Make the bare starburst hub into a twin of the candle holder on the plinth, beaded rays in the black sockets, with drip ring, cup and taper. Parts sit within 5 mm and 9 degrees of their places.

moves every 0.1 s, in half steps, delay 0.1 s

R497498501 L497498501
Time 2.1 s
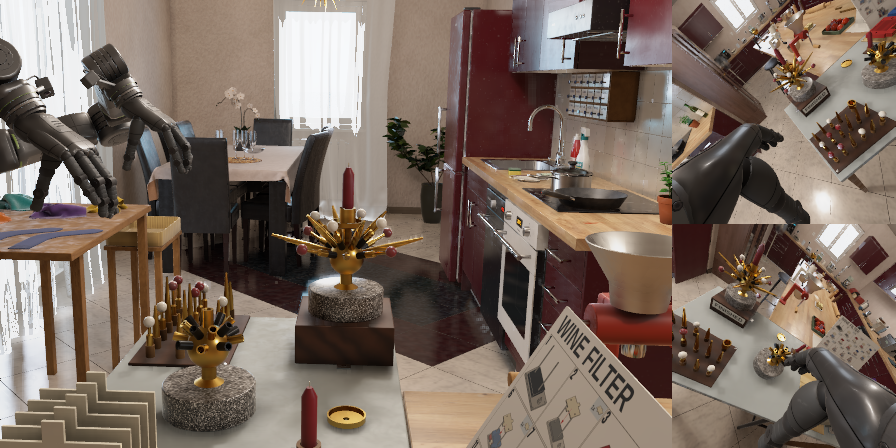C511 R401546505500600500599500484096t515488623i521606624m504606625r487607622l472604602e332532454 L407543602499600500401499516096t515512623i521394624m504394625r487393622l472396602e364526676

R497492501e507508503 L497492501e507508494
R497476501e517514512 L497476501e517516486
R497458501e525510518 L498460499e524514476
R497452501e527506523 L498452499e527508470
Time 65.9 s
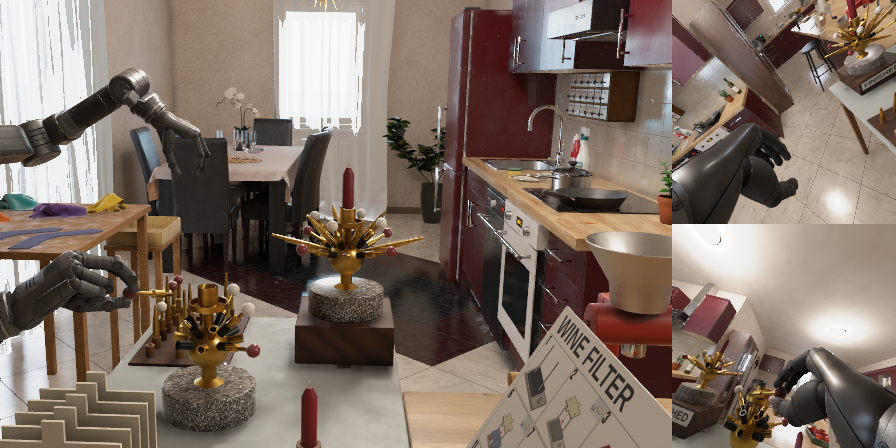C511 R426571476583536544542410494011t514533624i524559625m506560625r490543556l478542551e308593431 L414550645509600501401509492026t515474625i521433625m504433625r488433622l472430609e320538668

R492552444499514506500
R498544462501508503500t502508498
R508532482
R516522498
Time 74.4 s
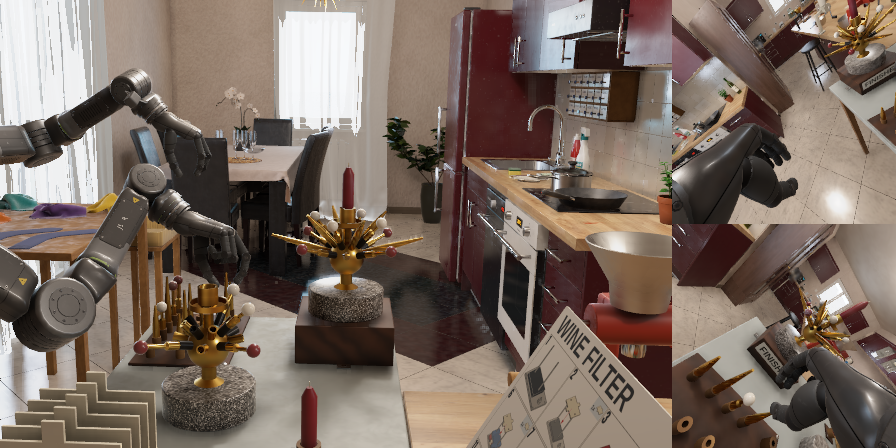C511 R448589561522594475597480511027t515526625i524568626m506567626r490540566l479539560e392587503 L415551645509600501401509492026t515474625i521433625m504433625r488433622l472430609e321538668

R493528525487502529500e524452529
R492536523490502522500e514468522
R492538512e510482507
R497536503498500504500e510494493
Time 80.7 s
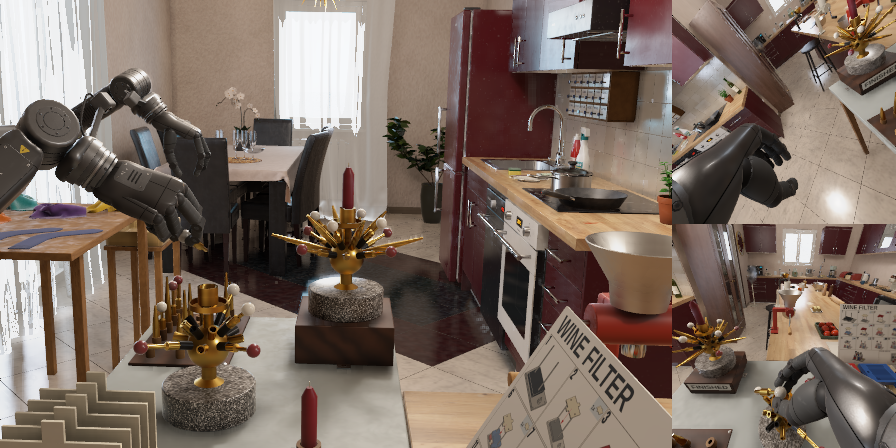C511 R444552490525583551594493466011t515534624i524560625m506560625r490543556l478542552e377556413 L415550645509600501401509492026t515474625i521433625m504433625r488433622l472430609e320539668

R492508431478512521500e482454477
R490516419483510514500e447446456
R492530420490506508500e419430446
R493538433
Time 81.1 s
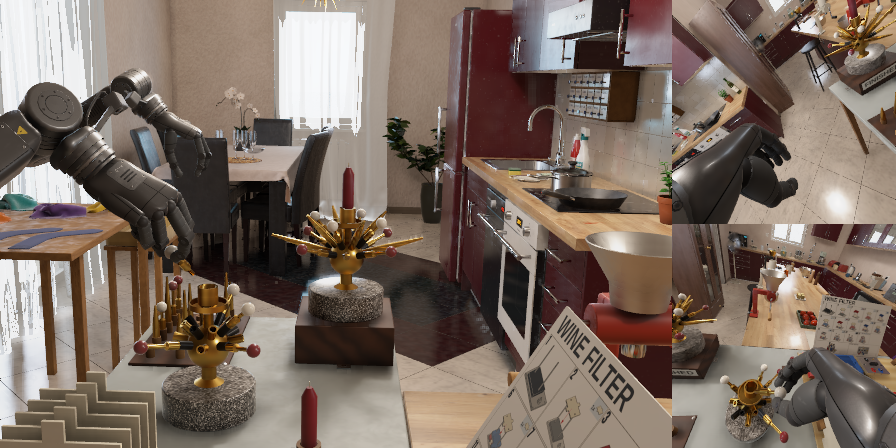C511 R442555475517592536591499459011t515534624i524560625m506560625r490543556l478542552e374547409 L415551645509600501401509492026t515474625i521433625m504433625r488433622l472430609e320538668

R497546459e421386462
R501550483e458428486
R508550506
R511544518
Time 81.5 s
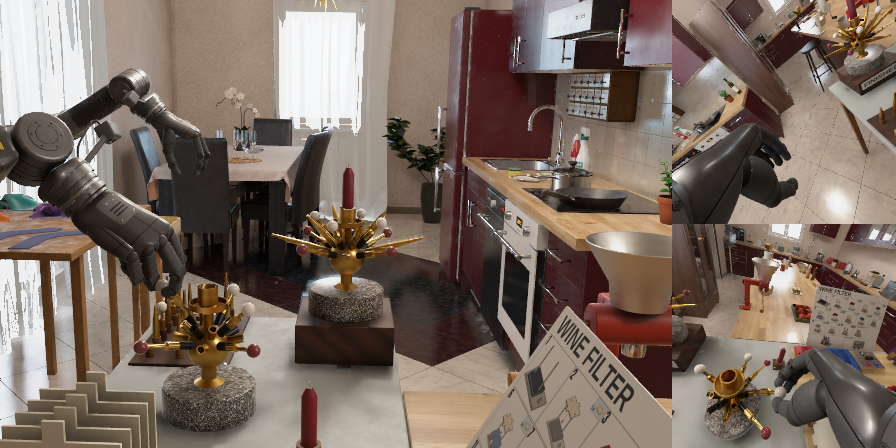C511 R442565468516592536591500459011t515534624i524560625m506560625r490543556l478542552e359529402 L414550645509600501401509492026t515474625i521433625m504433625r488433622l472430609e320538668

R510528518
hold
hold
hold
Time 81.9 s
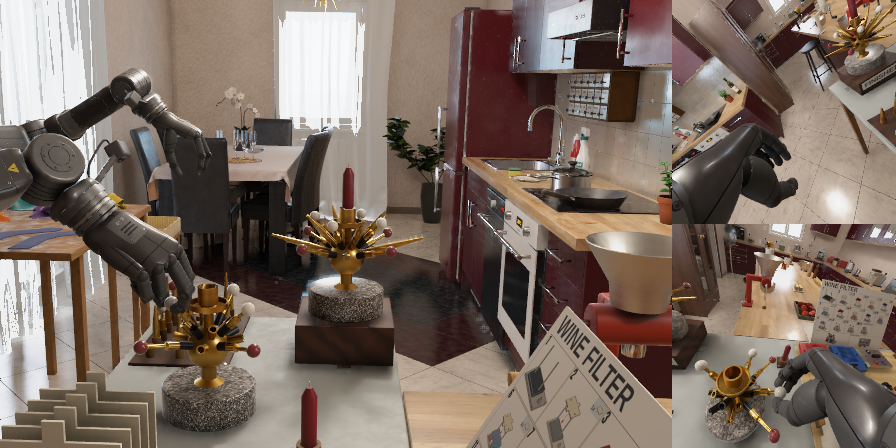C511 R444570470516592536591500459011t515534624i524560625m506560625r490543556l478542552e362536403 L415550645509600501401509492026t515474625i521433625m504433625r488433622l472430609e320539668

hold
hold
hold
R502500501
R503500503
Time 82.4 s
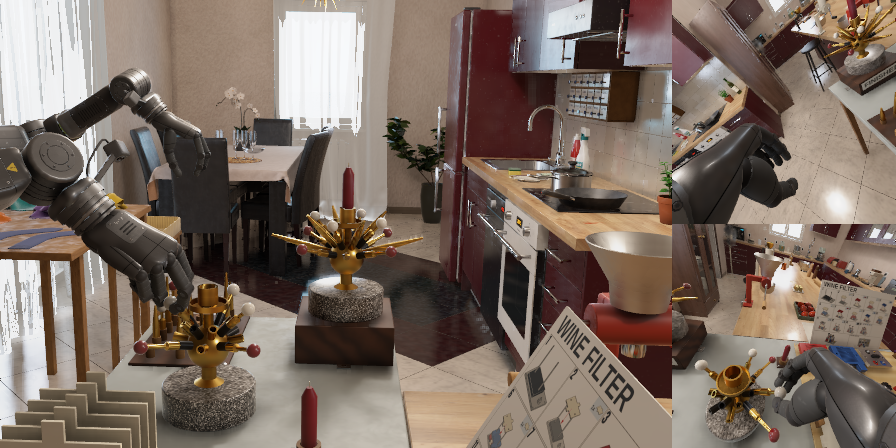C511 R444570470516592536591500459011t515534624i524560625m506560625r490543556l478542552e362536403 L415550645509600501401509492026t515474625i521433625m504433625r488433622l472430609e320539668

hold
hold
hold
R499500502496498505500
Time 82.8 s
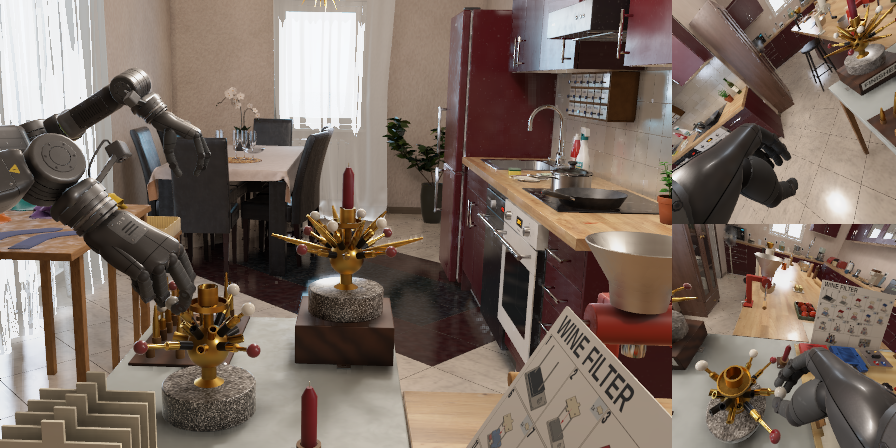C511 R444570471516592536591500459011t515534624i524560625m506560625r490543556l478542552e363538403 L415550645509600501401509492026t515474625i521433625m504433625r488433622l472430609e320539668

R499500502494494508500
R500502504
R502504505
R502508510
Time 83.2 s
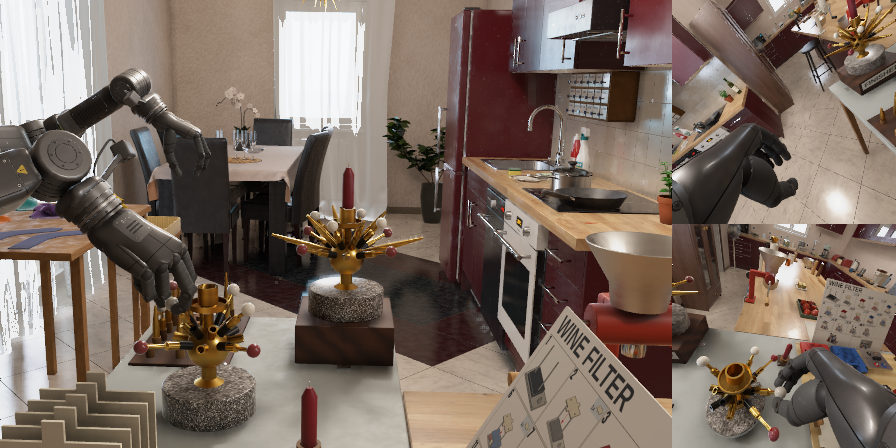C511 R444571471512593534592502461011t515534624i524560625m506560625r490543556l478542552e366542404 L415550645509600501401509492026t515474625i521433625m504433625r488433622l472430609e320539668

R502510510
R504512511
R505514513
R505512513
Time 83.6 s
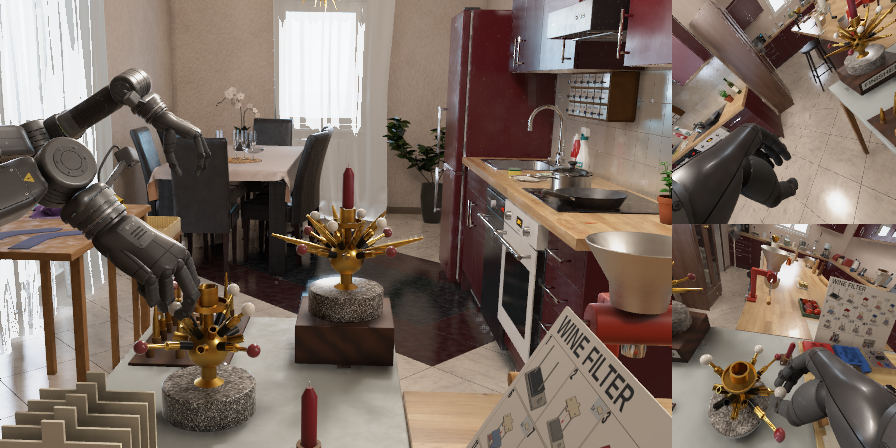C511 R445573473512593534592502461011t515534624i524560625m506560625r490543556l478542552e368545405 L415550645509600501401509492026t515474625i521433625m504433625r488433622l472430609e320539668

R504512511
R504506506
hold
hold
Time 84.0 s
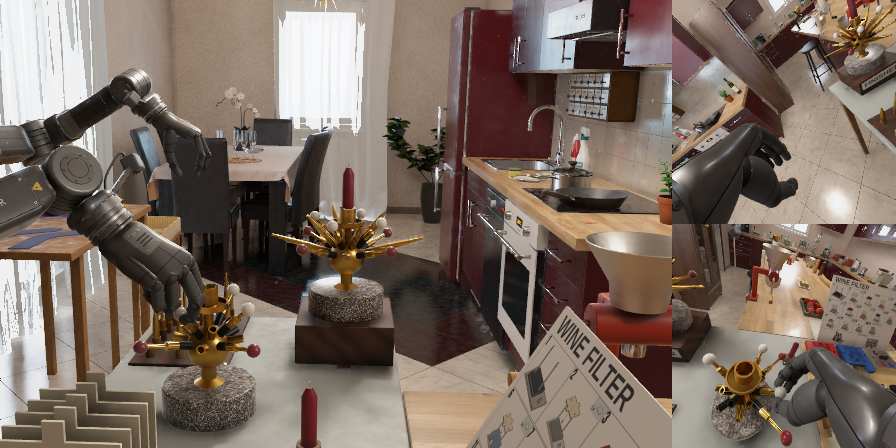C511 R446575475512593534592502461011t515534624i524560625m506560625r490543556l478542552e370549407 L415550645509600501401509492026t515474625i521433625m504433625r488433622l472430609e320539668

hold
hold
Rt502506499i499498500m500497499
R498498499498498499500t501502500i500499500m500499500
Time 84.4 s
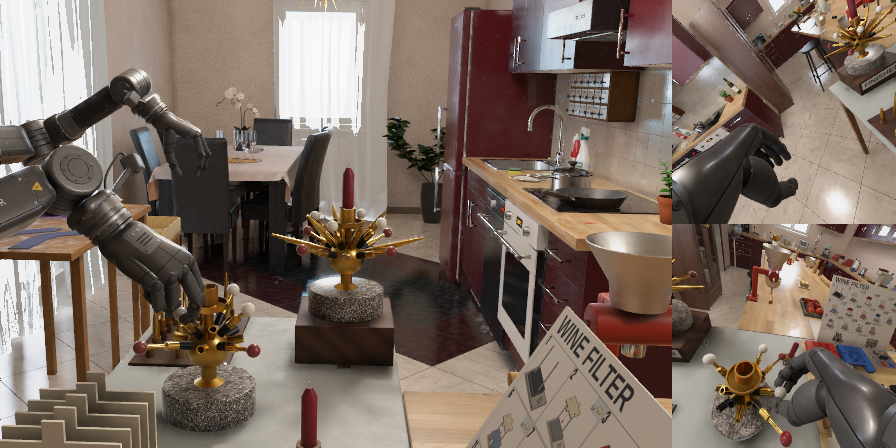C511 R446575475512593534592502461011t515534624i524560625m506560625r490543556l478542552e370549407 L415550645509600501401509492026t515474625i521433625m504433625r488433622l472430609e320539668

Rt500499500i500501500m500501500
R499498502500500500500t499499500m500501500
Rt499498500i500502500m500502500
R500496500t500498500i500503500m500503500
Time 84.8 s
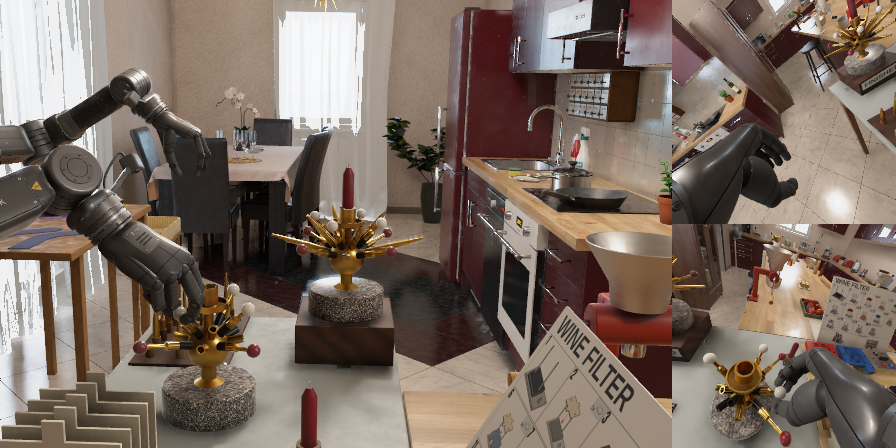C511 R446575475512594533592502462014t515532625i524561625m506562625r490543556l478542552e370549407 L415550645509600501401509492026t515474625i521433625m504433625r488433622l472430609e320539668

R498488495t500495500i500505500m500505500r500499501l500499501
R495474491r500499504
R495458491l501499503
R495446496501500503500r501497504l501497504
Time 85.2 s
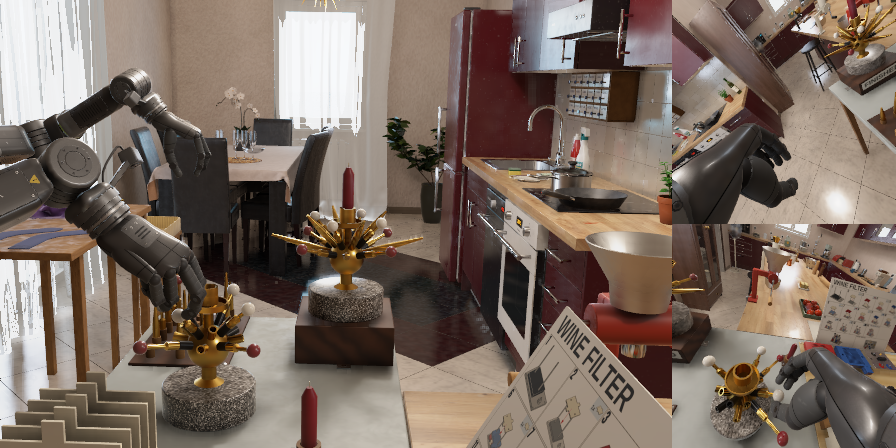C511 R445572474512594533592502462024t515528625i524566625m506566625r490542559l478541553e369548407 L415550645509600501401509492026t515474625i521433625m504433625r488433622l472430609e320539668

R499436506502500510500r501498504l501499505
R501432518502498516500
R499442530496496514500r500500502l500501503
R497458536490494507500r499500502l500500502
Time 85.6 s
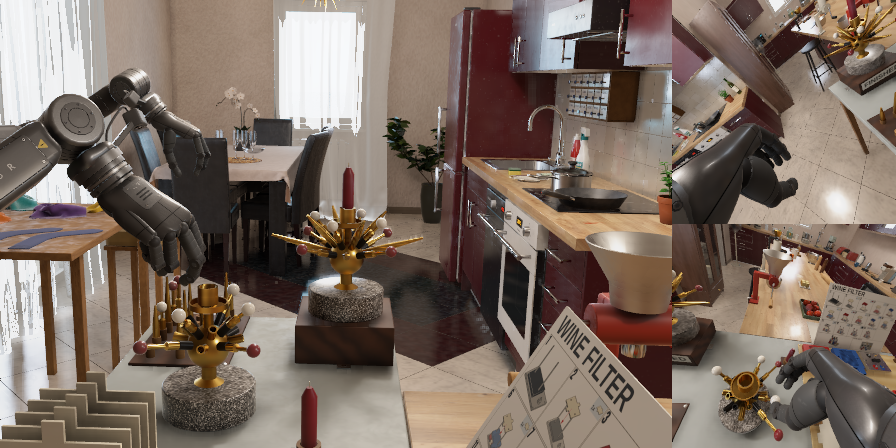C511 R445559476505594534592509462025t515527625i524566625m506567625r491539563l479540558e376550411 L415550645509600501401509492026t515474625i521433625m504433625r488433622l472430609e320539668

R495482541485494500500
R492500542483496494500e539496531
R488508541484496493500r500501501e528488521
R489508534488498492500e518484513
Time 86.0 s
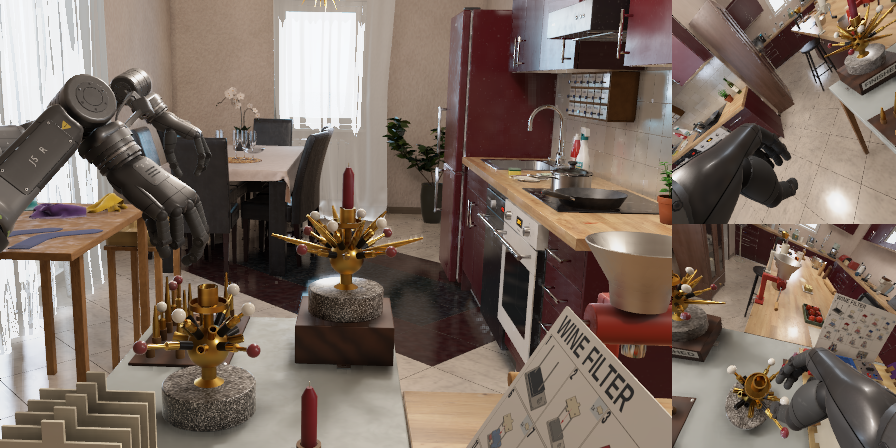C511 R444557484505597524593504465025t515527625i524566625m506567625r490539565l478539559e388551420 L415550645509600501401509492026t515474625i521433625m504433625r488433622l472430609e320539668

R493506521
hold
R500500500
hold
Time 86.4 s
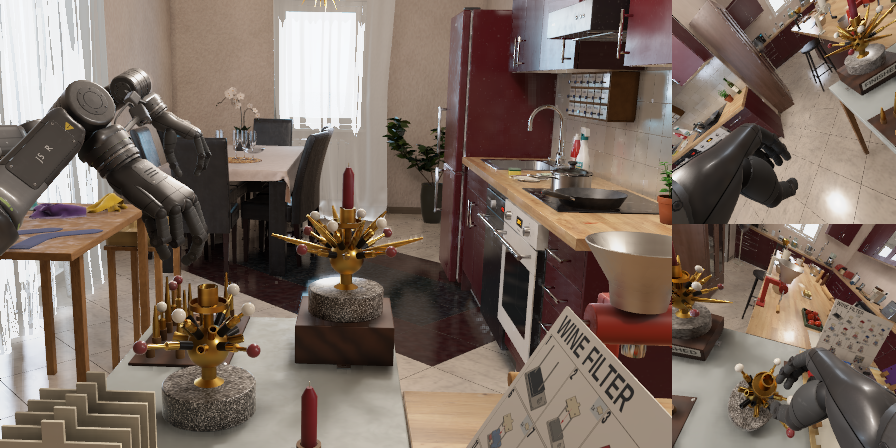C511 R443558487507598521594500465025t515527625i524566625m506567625r490540566l478539559e390549422 L415550645509600501401509492026t515474625i521433625m504433625r488433622l472430609e320538668

hold
Rt500499500i499502501
Rt500491501i499512502m499492494
Rt500477502i496525502m499481477
Rt500468500i496532499m500479462
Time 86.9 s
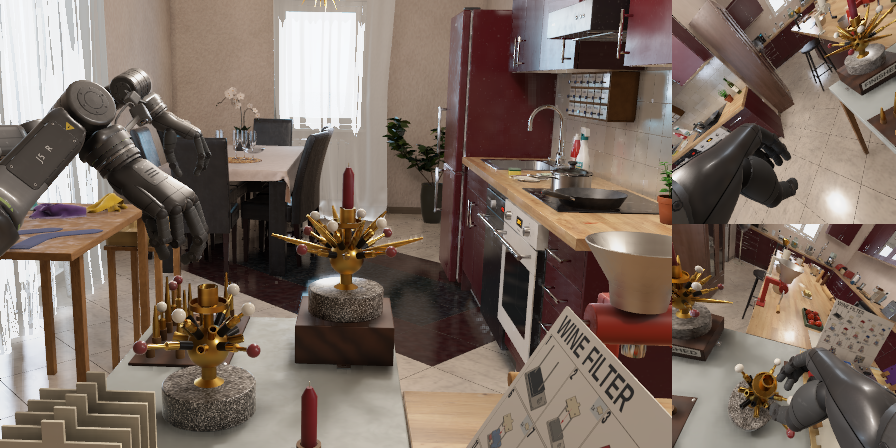C511 R443558487507598521594501465031t515522626i523574627m506561621r490540566l478539559e391550422 L415550645509600501401509492026t515474625i521433625m504433625r488433622l472430609e320538668

Rt500471497i495526496m500487463
Rm501498477
Ri496505498m501500488
hold
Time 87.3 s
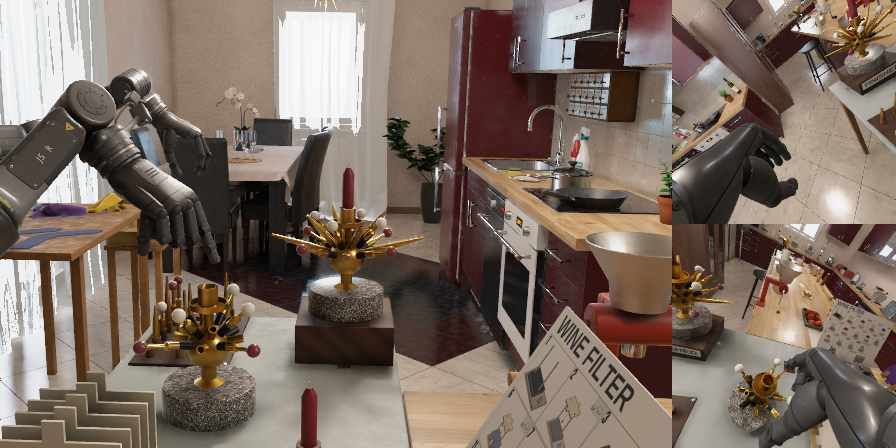C511 R443558487507598521594501465070t515489623i518603625m506544579r490540566l478539559e391550422 L415550645509600501401509492026t515474625i521433625m504433625r488433622l472430609e320538668

Ri498502499m500499497
hold
R497494503t500510501i499495501
R497488507t501515501i500489501e508490506
R498484519499498502500t500514501i500485501e516482509
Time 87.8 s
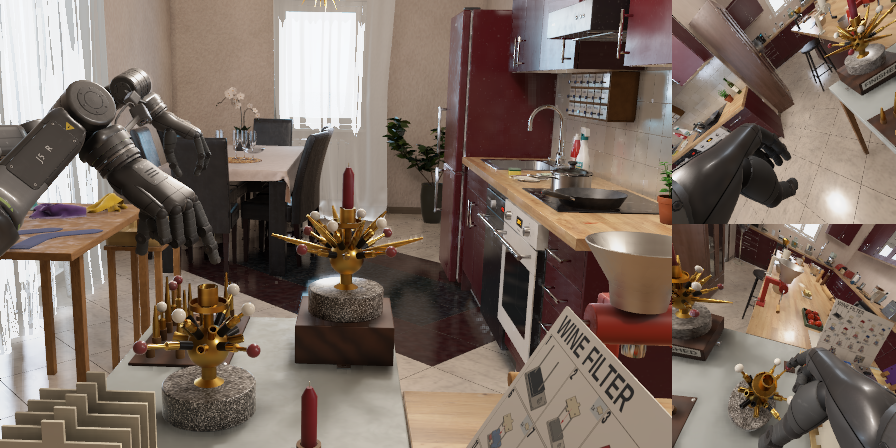C511 R443558487507598521594501465068t515491624i515604624m506544575r490540566l478539559e391550422 L415550645509600501401509492026t515474625i521433625m504433625r488433622l472430609e320538668

R499486530503496503500t500512500i500486500e521478516
R497490545505492509500t500513500i500487500e526476520
R498494554507488514500t500513500i500487500e526474520
R498496558508484517500t500512500i500487500e530476531
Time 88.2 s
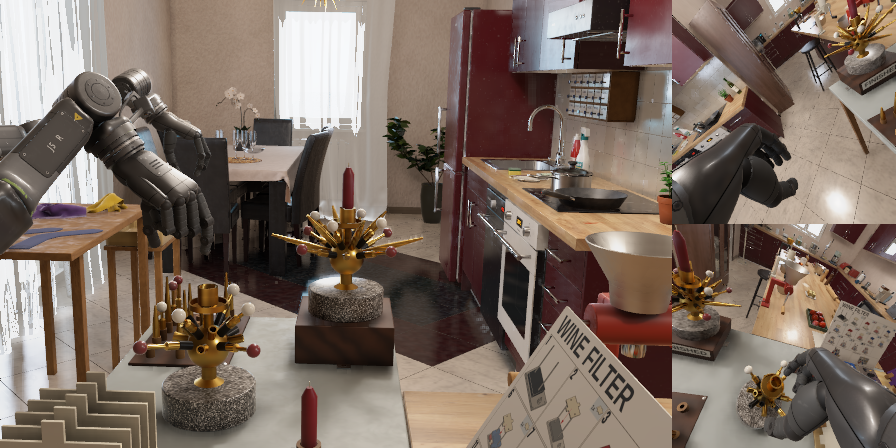C511 R443556493504597522595504468040t515509624i515585625m506544575r490540566l478539559e395546425 L415551645509600501401509492026t515474625i521433625m504433625r488433622l472430609e320539668

R499502556507482519500t500510500i500488500e529490533
R496508557506480520500t500509500i500489500e530502540
R496510562506480520500t500508500i500496500e528494539
R496516568503480519500t500503500i500496500e530490544
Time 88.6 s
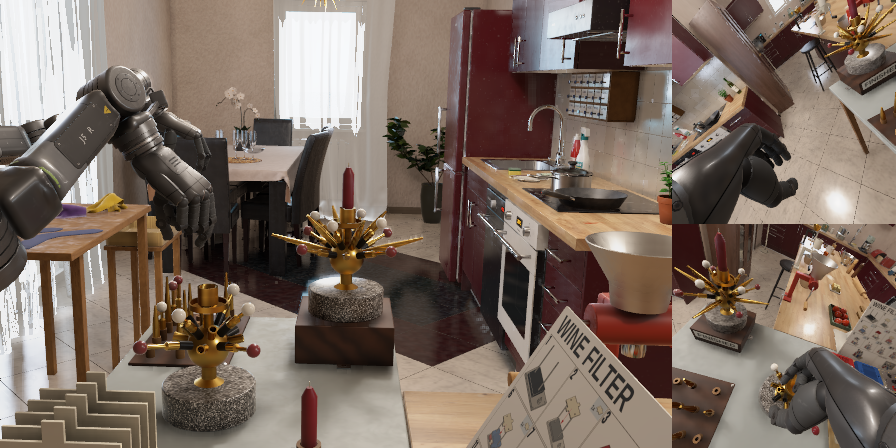C511 R442556505488596526596517480019t515523625i515570625m506543574r490540566l478539559e401543432 L415550645509600501401509492026t515474625i521433625m504433625r488433622l472430609e320539668

R493522574499482517500t500499500i500499500e535496558
R489530578492484512500t500504499i500494499m500500499r500500499l501500499e538502567
R488536576488486508500t500502500i500498500m500500499r500500501l501500500e535492568
R486542570481490503500t500504499i500497499r501500500e531482567
